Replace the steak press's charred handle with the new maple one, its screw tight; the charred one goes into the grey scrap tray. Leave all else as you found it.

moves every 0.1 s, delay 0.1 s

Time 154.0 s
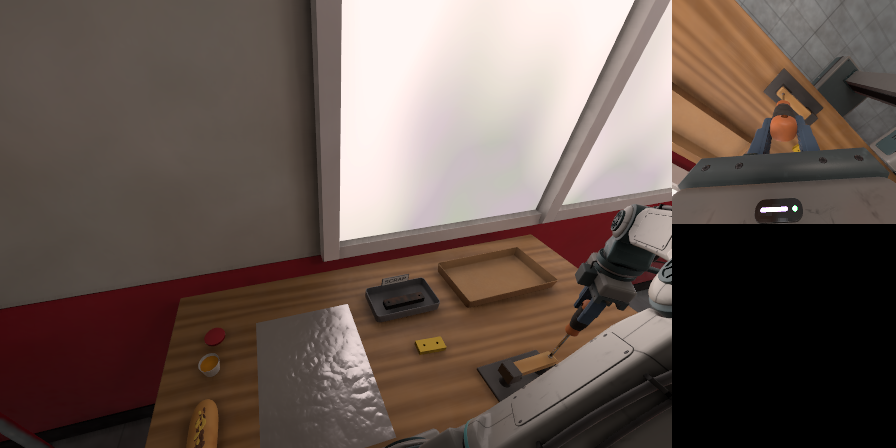C535 R638629351501600500439500420032e584543288

R499505501500547499500
R499505503499547499500
R501505503499547500500
R502505501500547500500
R500505500501548499500
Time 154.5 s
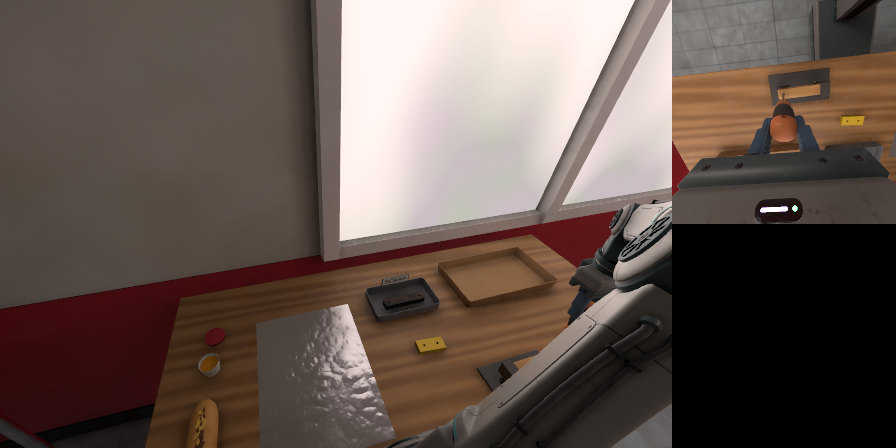C535 R638630352501600499400500495032e579541293

R501505501500548499500
R501505501500547499500
R502505501500547500500
R501504501500547499500
R501504501500547499500
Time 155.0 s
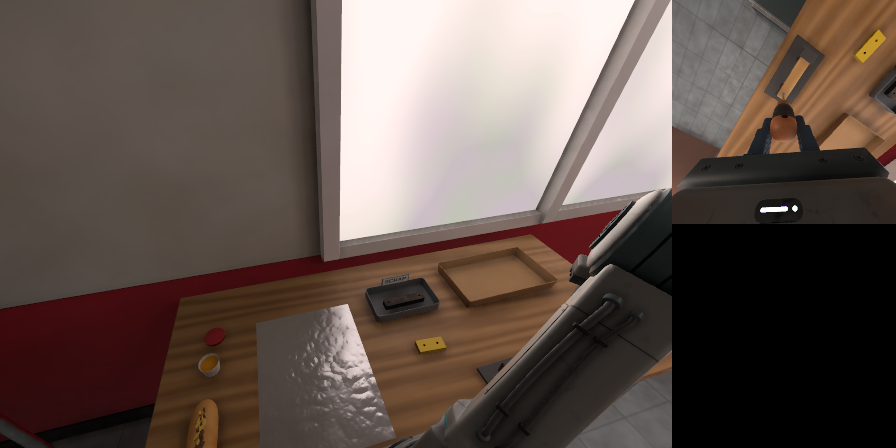C535 R638630352500600500426501567032e576541298

R501504501500547499500
R501505501500548499500
R502504501500548499500
R502504501500547499500
R502504501500547499500
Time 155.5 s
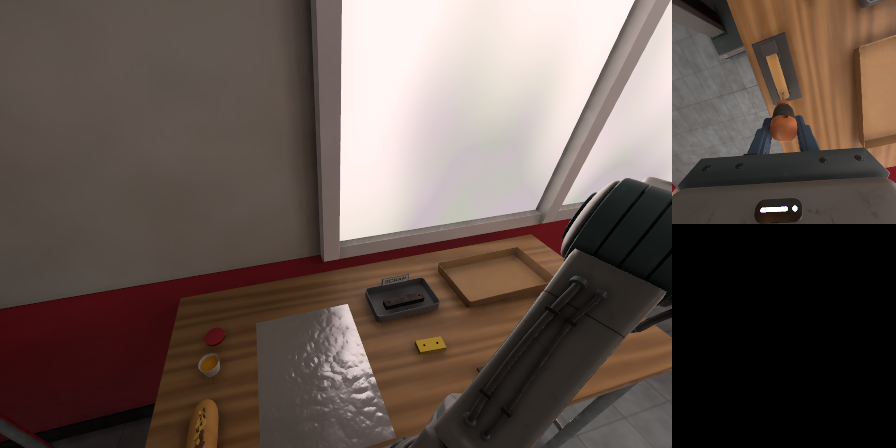C535 R639630352500600499513501599032e572541304

R501504499501547499500
R501504499501547499500
R501505500500547499500
R501505500500547499500
R499505501500547498500
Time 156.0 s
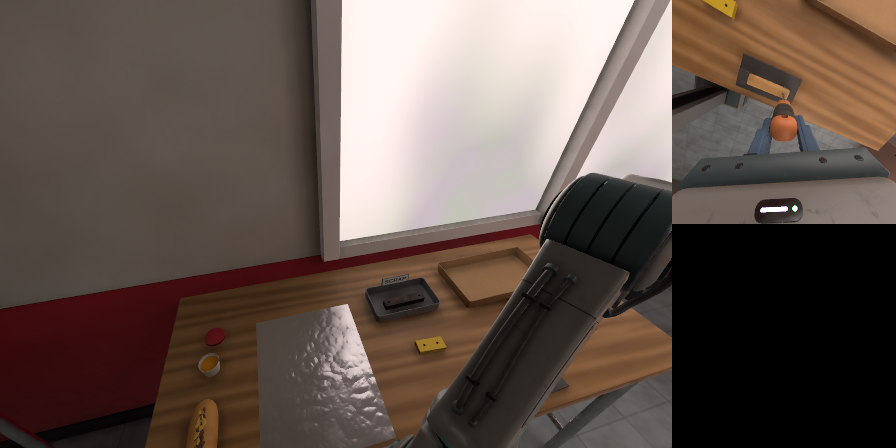C535 R639630351499600499579501561032e570541308

R500504501500548498500
R499504501500548498500
R501504499501547499500
R499504499501547498500
R499504501500547498500
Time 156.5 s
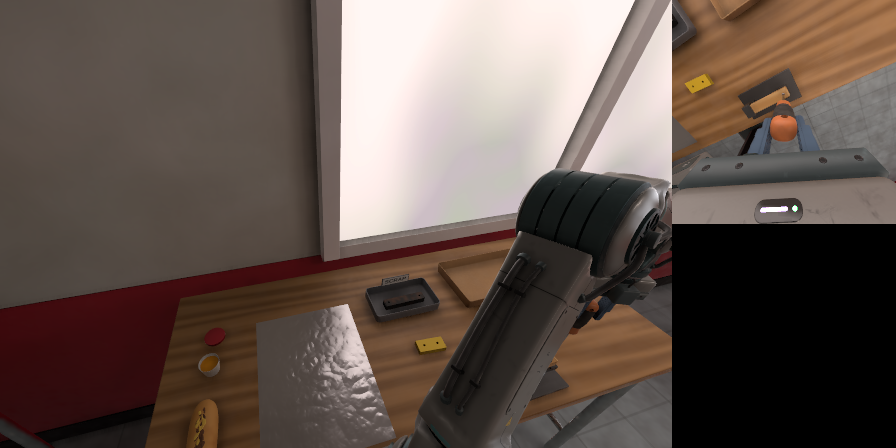C535 R639630350500600500598500479032e566541312

R500504502499547499500
R500504501500537499500
R500504501500519499500
hold
hold
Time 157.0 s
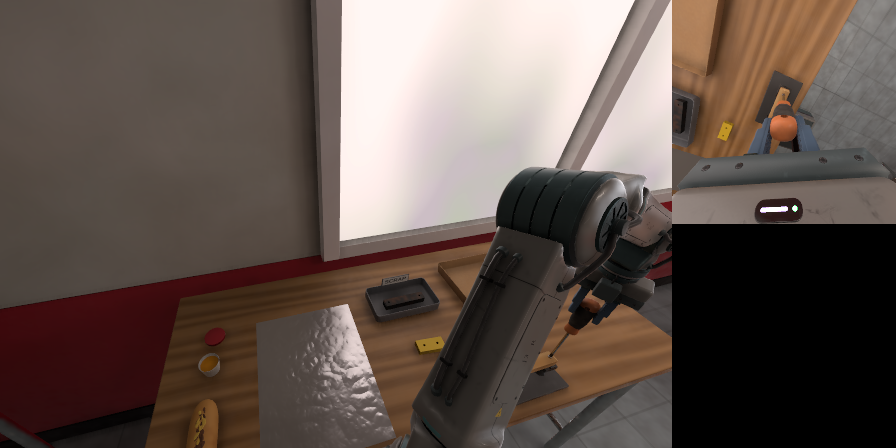C535 R638630351500600499569499427032e562542317

hold
R500495500
R501490500500496500500
R500490500500480500500
R499494499500463500500
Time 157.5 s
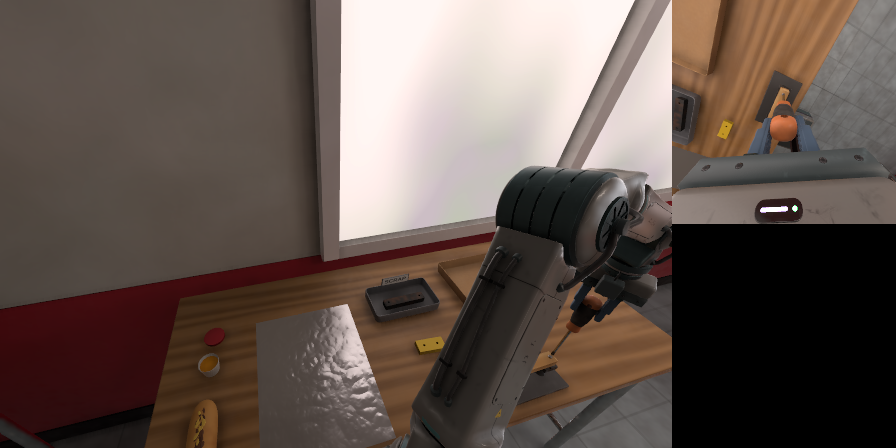C535 R638628350501600499573499432032e562542316

R500497499501453501500
R500498499501450501500
R500498501500449501500
R500499501500448501500
R500499501500448501500
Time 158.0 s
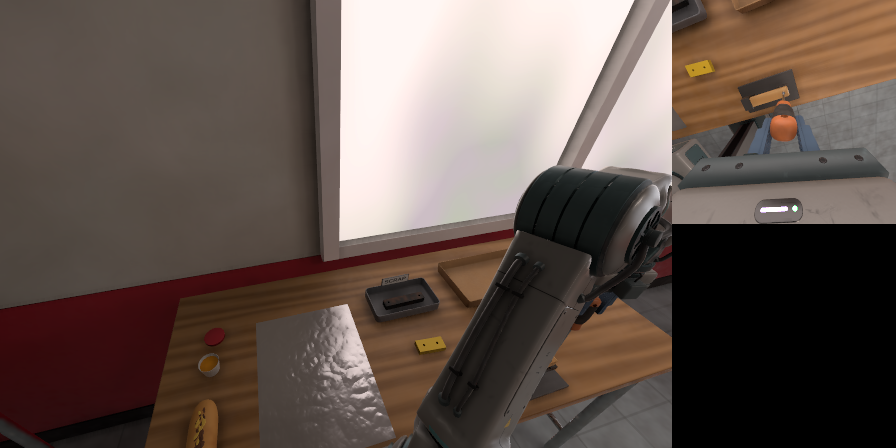C535 R638626350500600499599500514032e564540311

R501499498501449501500
R500499499501449501500e507497487
R498499499501448500500
R499499499501448500500
R500499501500449501500
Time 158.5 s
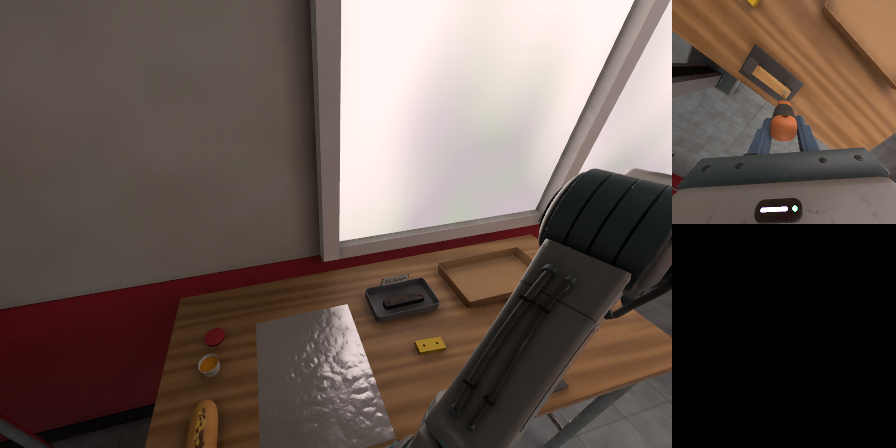C535 R638626350501600500545500589032e567539305

R500499501500449501500
R500499501500448501500
R498499498501448500500
R499499498501449500500
R501499501500449501500e508502490
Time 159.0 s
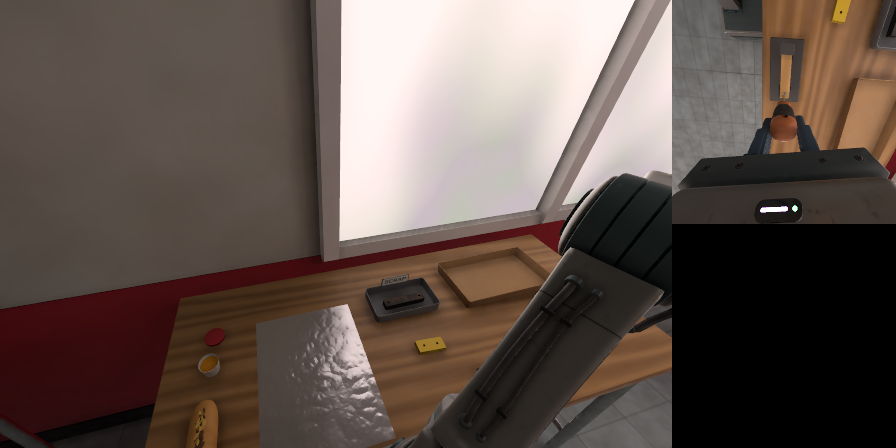C535 R638626350501600500452500588032e570539301

R501499501500448501500
R501499499501448501500
R499498499501449501500
R498499500500449500500
R499500501500448500500
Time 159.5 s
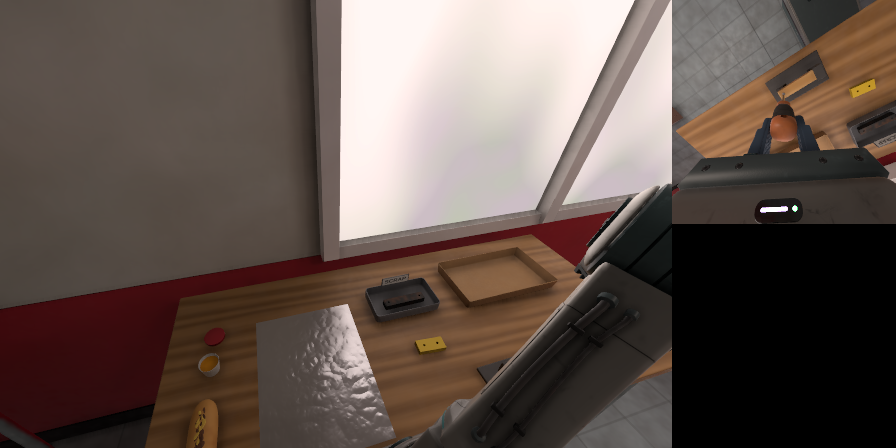C535 R638625350500600500400500501032e574539296

R500499499501448501500
R500498499501449501500
R500499499501449500500e508502489
R499499500501448500500
R500499500501448501500
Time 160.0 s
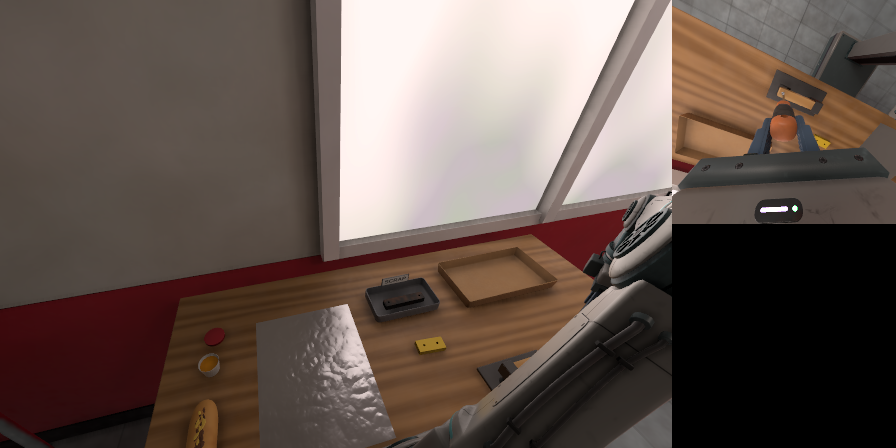C535 R638624350500600500435500424032e577540292

R500499502500448501500
R499499501500448500500
R499499499501452500500
R500499499501470501500
hold
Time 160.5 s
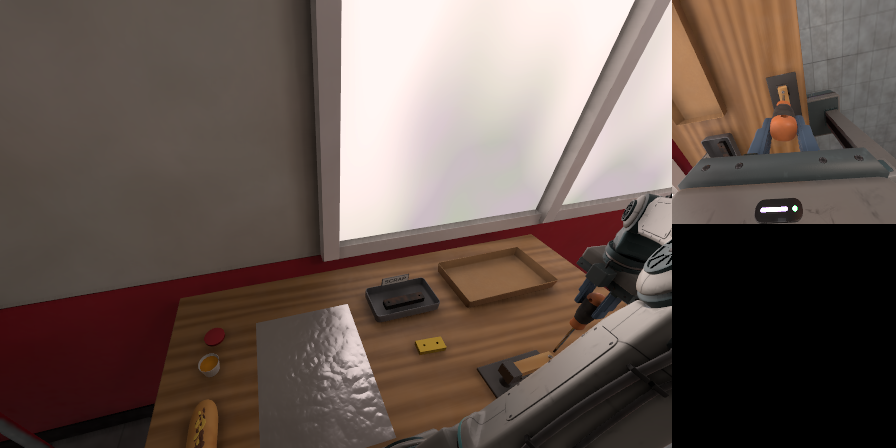C535 R638623350500600500522500403032e581541287

hold
R499500500500500500500
hold
hold
hold
R501504500
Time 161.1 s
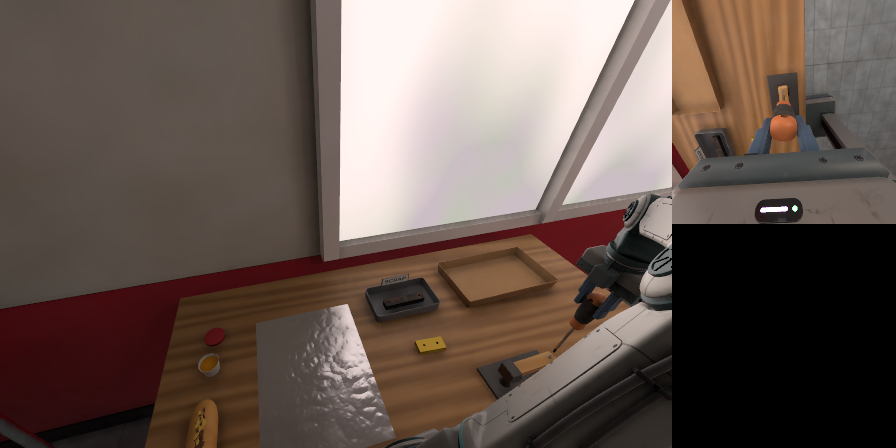C535 R638624350500600500524500403032e581542287

R502513500
R502517500
R500511500
R499505500
R499503499
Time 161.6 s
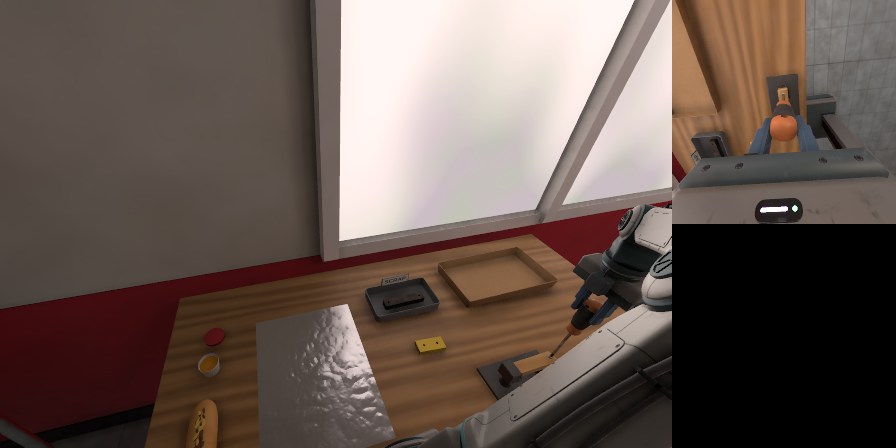C535 R638629350500600500524500403032e583543287

R500504499
hold
hold
R500505499
hold
hold
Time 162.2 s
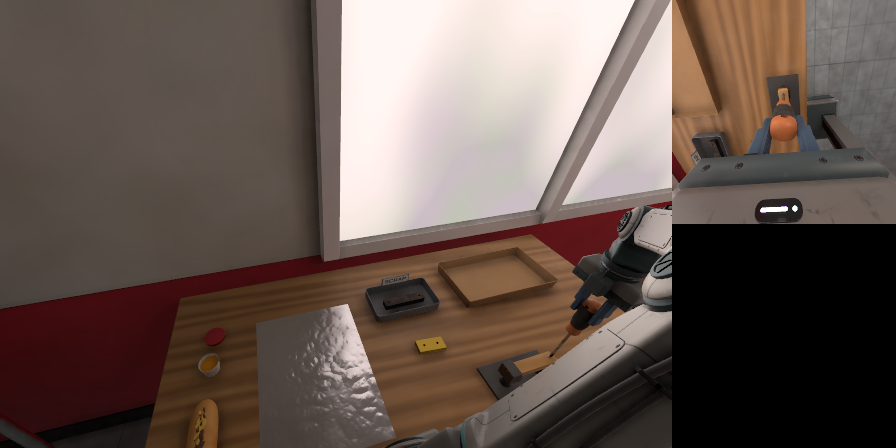C535 R639629350500600501524501403032e583543287

R499505500499510500500
R499504500499529500500
R499504500499542500500
R499504500499547500500
R499505500499547500500
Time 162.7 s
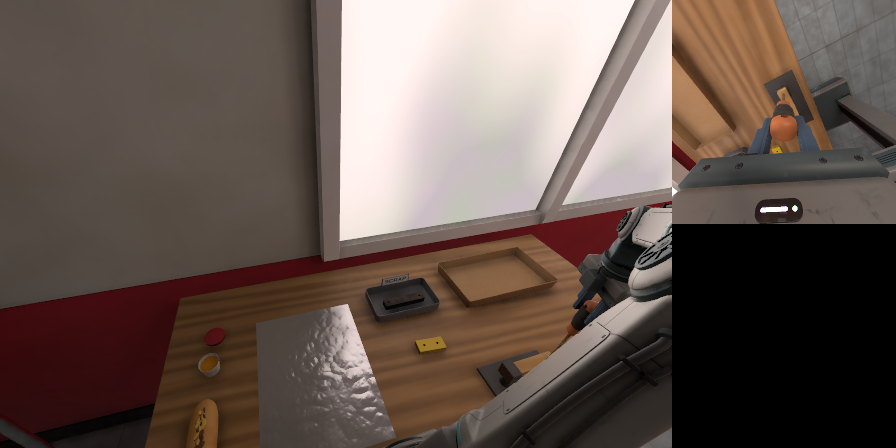C535 R638629350500600501479501402032e581542290

R499505501499547500500
R499505501499547500500
R499504502499548500500
R499505502499548500500
R499505501500547500500
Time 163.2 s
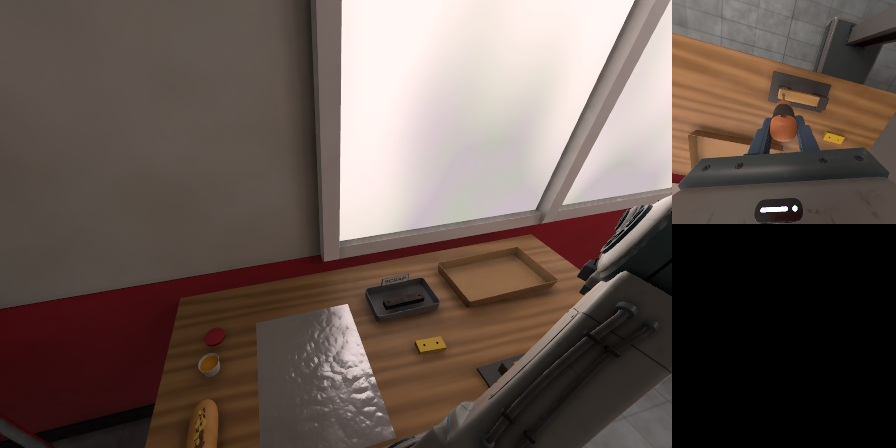C535 R638630351500600500412500453032e577540295

R500504501500547500500
R500505501500547500500
R500505502500547500500
R501505502500548500500
R501505502500548500500
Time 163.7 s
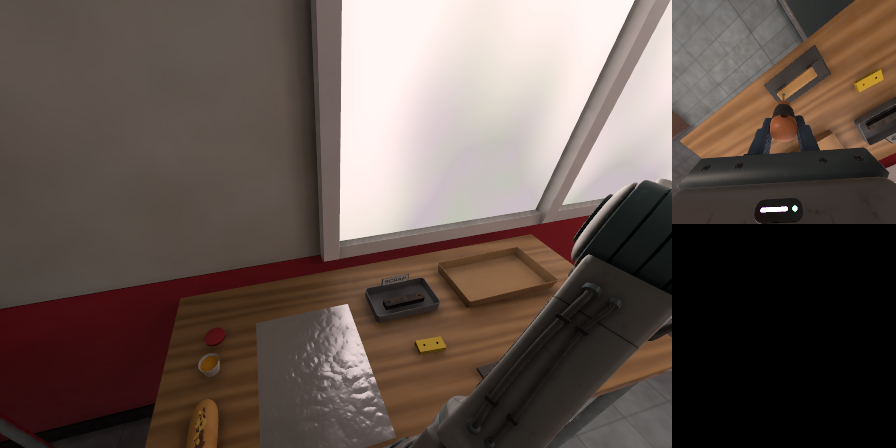C535 R638630351500600500407500537032e573540300

R502504502500547500500
R500504502500547499500
R501504501500547499500
R502504501500547500500
R502504501500548500500
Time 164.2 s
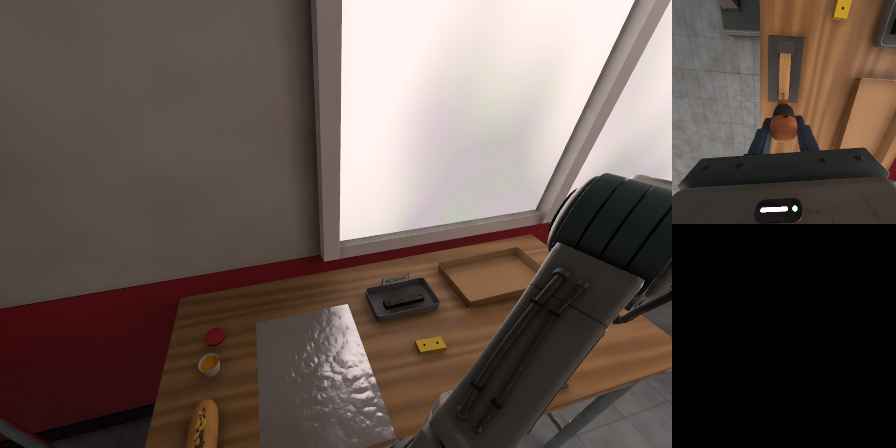C535 R638630351500600500469500595032e570540305

R501504501500548499500
R501504501500547499500
R501504501500547499500
R501504501500547499500
R501504501500547499500
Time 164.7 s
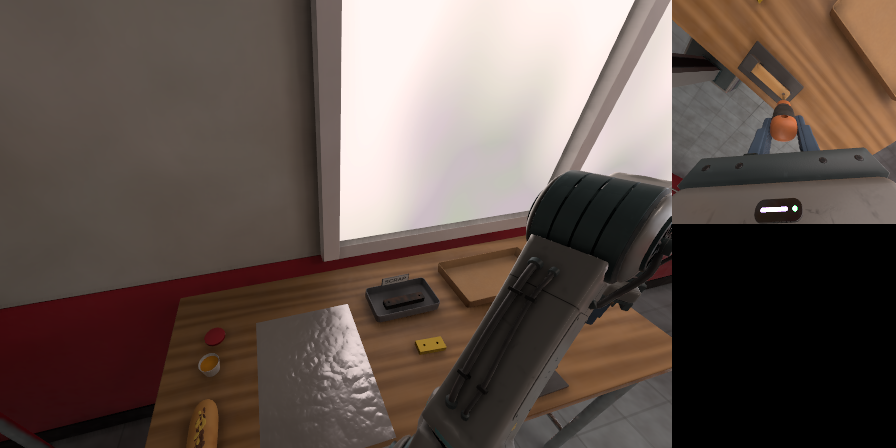C535 R639630351499600499553501585032e567541310

R501504501500547499500
R501504501500548499500
R501504499501548499500
R501504499501547499500
R501504500500547499500
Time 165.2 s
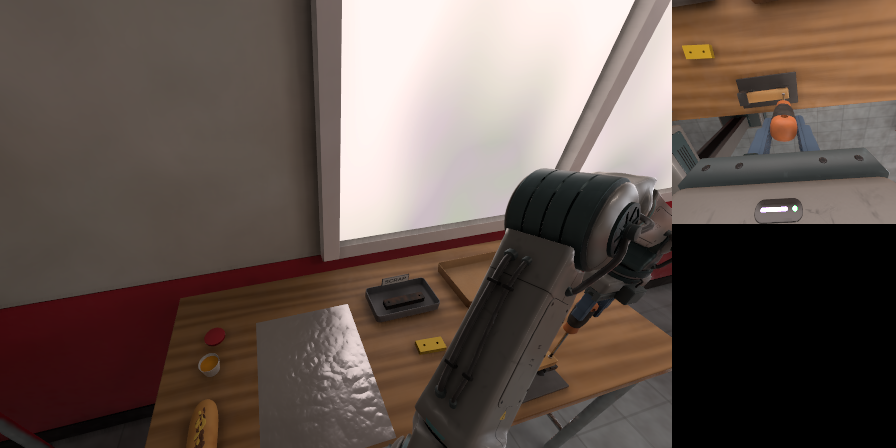C535 R639630350499600500600501505032e564542316

R501503501499547499500
R499503502499547498500
R499504500500547498500
R500503500500537499500
R501503500500519500500
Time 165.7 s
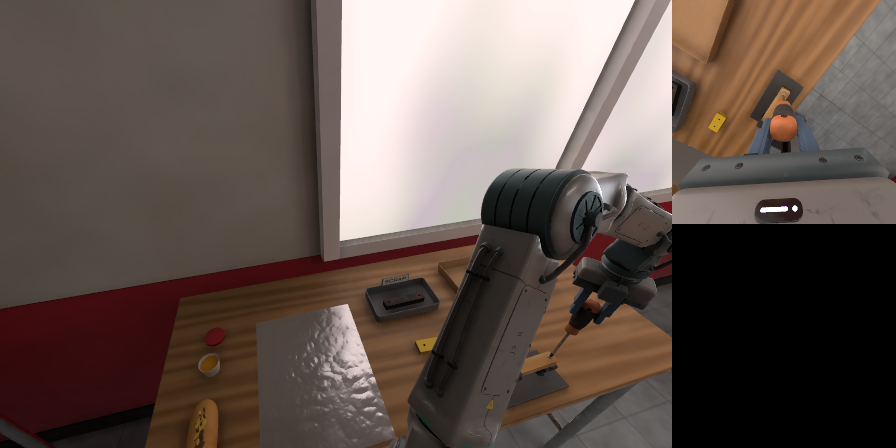C535 R639631350500600501576500435032e560544321

hold
hold
R500494500
R499489500500496499500
R499489500500480499500
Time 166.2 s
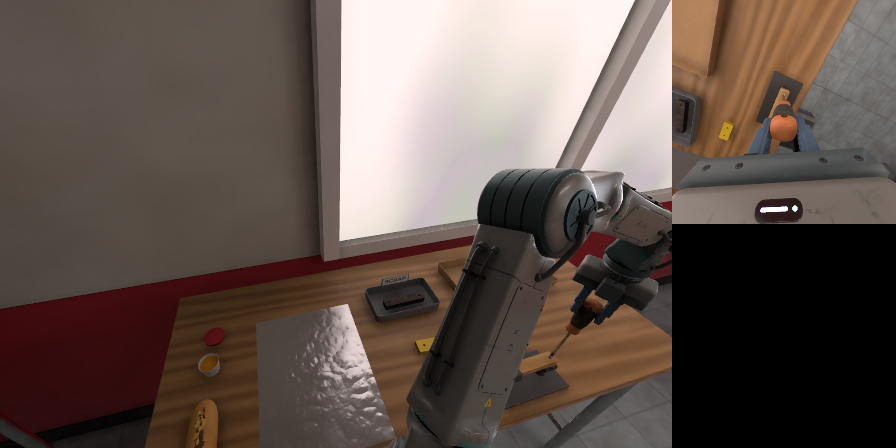C535 R638629350500600500570500429032e559544321

R499494500500463500500
R501497501500453501500
R501498501500449501500
R499498499501449500500
R499499499501449500500
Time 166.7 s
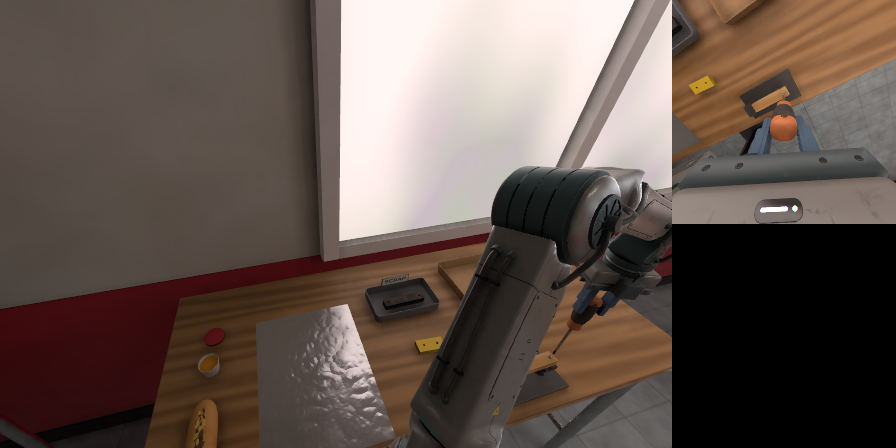C535 R638627350500600500600500496032e561542317

R499499499501449500500
R499499501500448500500
R499499500500448500500
R501499500500449501500
R501499500500449501500
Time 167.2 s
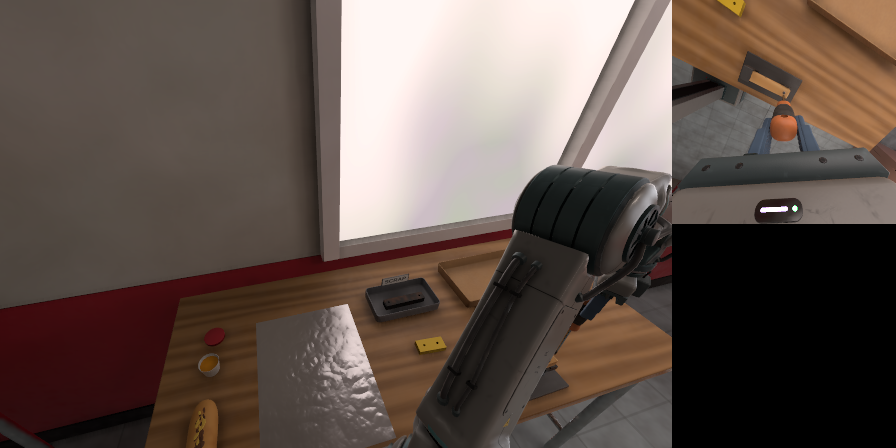C535 R638626350500600500553500585032e564540310

R499499499501448500500
R498498499501448500500
R498498500500449500500
R501499501500449501500e508499489
R501499500500449501500
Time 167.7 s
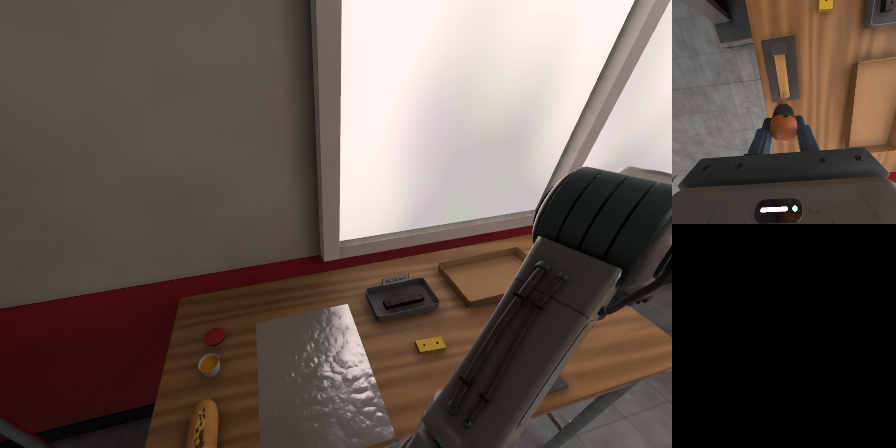C535 R638625350501600500470500595032e566539306

R499499499500449500500
R498499499501448500500
R500499500501448501500
R500499500500448500500
R499499501500449500500
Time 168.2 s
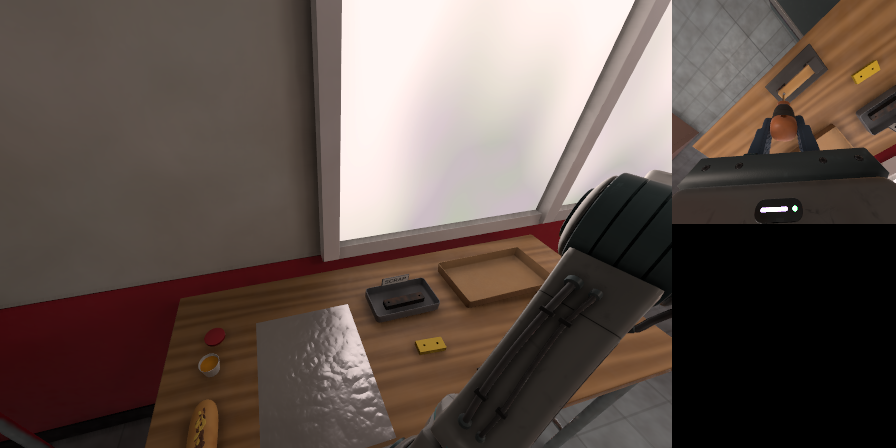C535 R638625350500600500404500529032e570539301

R498498500500449500500
R501498500500448501500
R501499500500448501500
R498499501500449500500
R498499499501449500500
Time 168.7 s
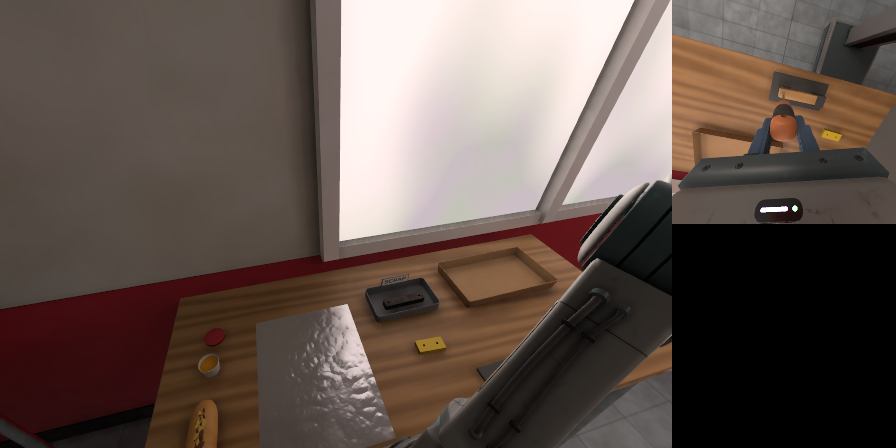C535 R638624350500600500422500438032e572539297

R500499499501448501500e508502488
R501499500500448501500
R501499501500449501500
R498498501500452500500
R499499500500470500500
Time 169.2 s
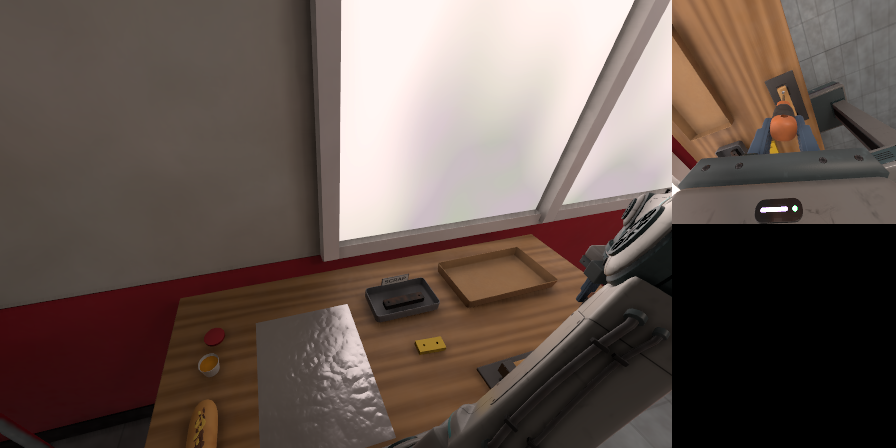C535 R638623350501600500506500400032e576539292

R499500500500489500500
hold
hold
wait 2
R500499500
hold
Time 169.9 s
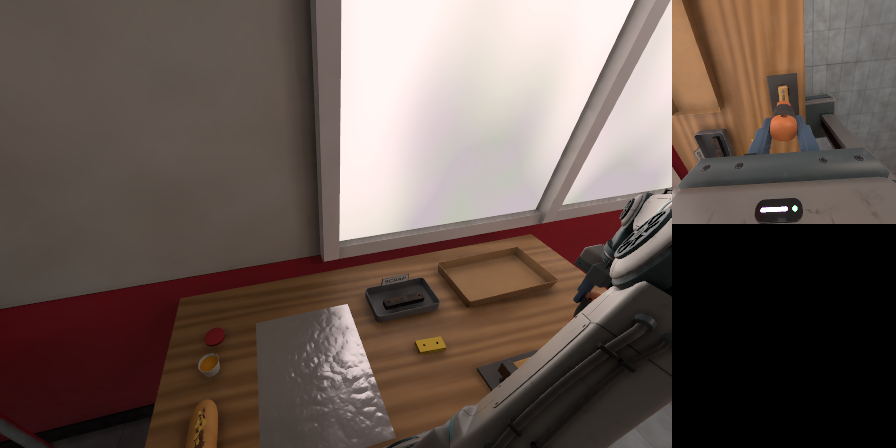C535 R637623350501600500524499403032e576540291

hold
hold
R501506500
R501516500
R501518500
R501512500
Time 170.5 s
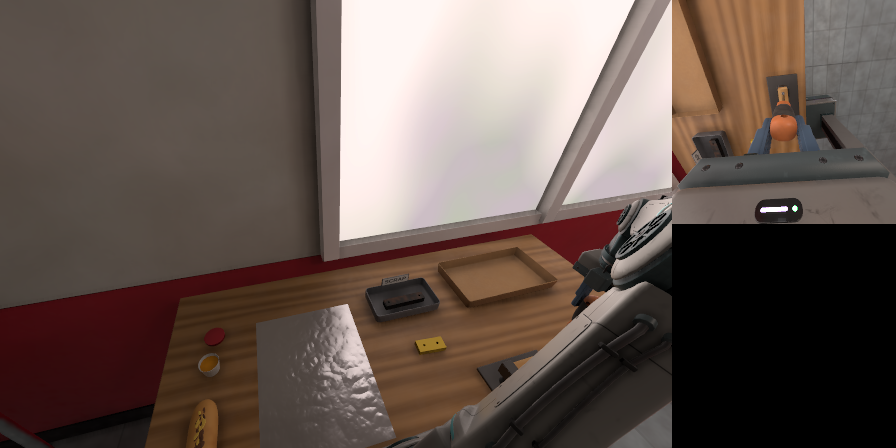C535 R638628350501600500524499403032e578541292

R500505500
R499503499
R499504499
R500505499
hold
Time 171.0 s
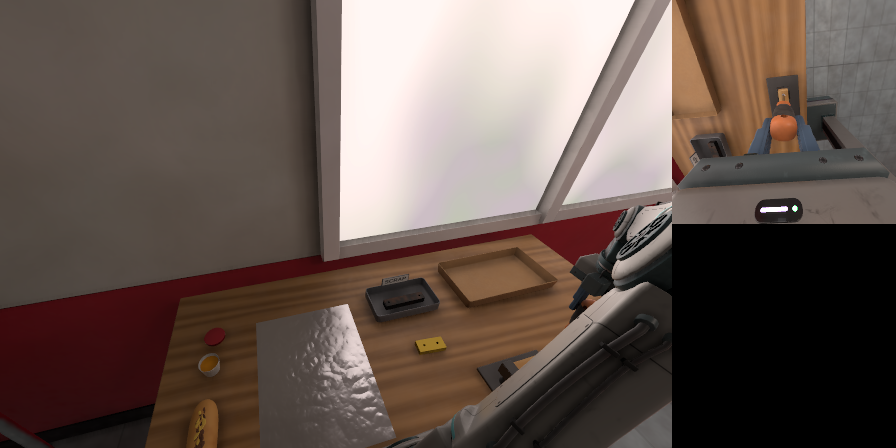C535 R638630350502600500524500403032e578541292

hold
R500505498500510501500
R499505499500529500500
R499505500499542500500
R498505500499547500500
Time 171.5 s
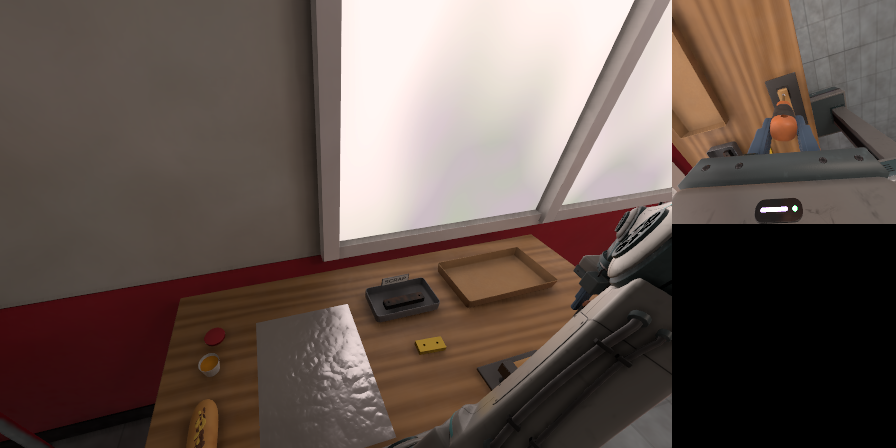C535 R638630350502600501488501401032e577540294

R498505501499547500500
R500505501499547501500
R500505500500547501500
R499506501500548500500
R499505501500548500500
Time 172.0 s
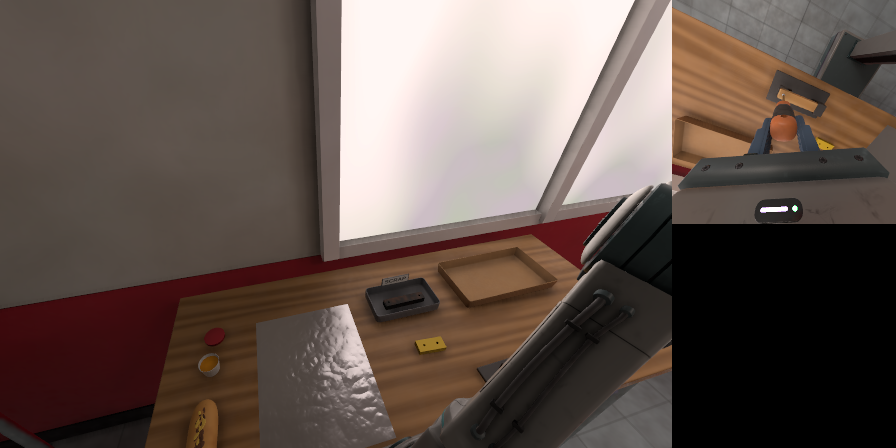C535 R638630350501600500421501438032e574540298

R500505503499547500500
R500505502500547500500
R501506502500548500500
R501506500501548500500
R500506502500547499500
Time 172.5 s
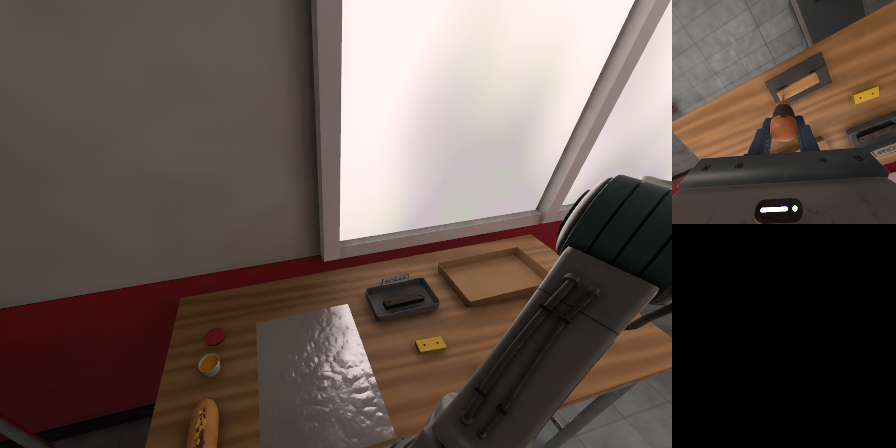C535 R638630351501600500402501522032e571540303

R500506502500543499500
R500505502500535499500
R502505502500530500500
R501506500501528500500
R500506500501528499500
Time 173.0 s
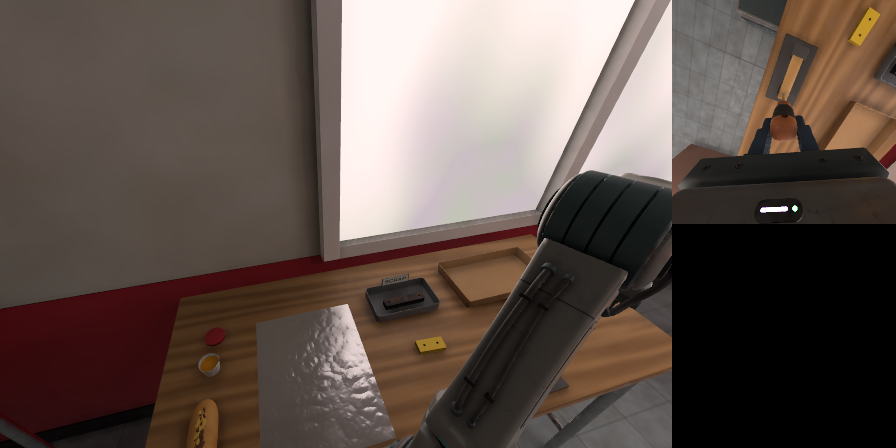C535 R638630351500600499438501579032e568540307

R500506502500528499500
R501505501500528500500
R501506502500528500500
R501506500501528500500
R502505502500528500500
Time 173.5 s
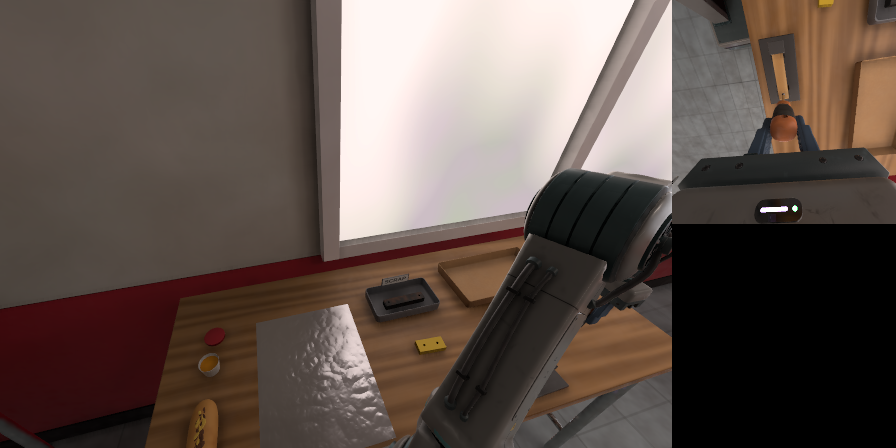C535 R638630351501600500485501599032e566540310

R502505502500528500500
R500505502500528499500
R500505500501528499500
R500505500501528499500
R501505500501528500500
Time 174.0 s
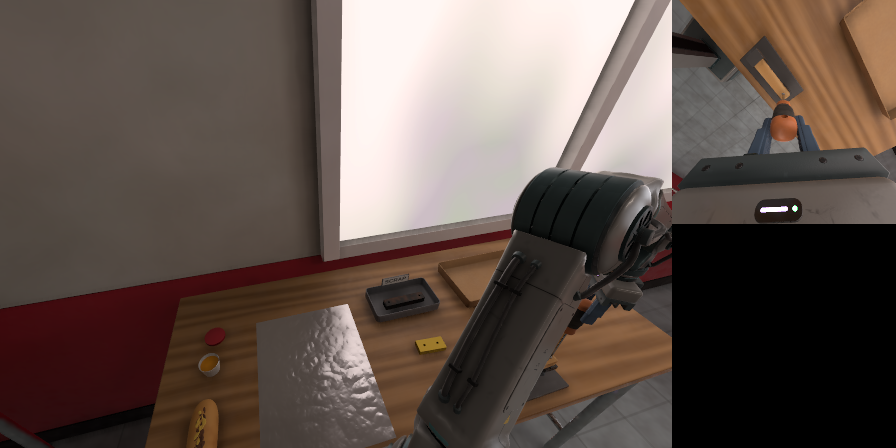C535 R638630351501600499536500593032e565541313

R502505502500528500500
R500505502500528499500
R500505500501528499500
R500505501501528499500
R502505501501528500500
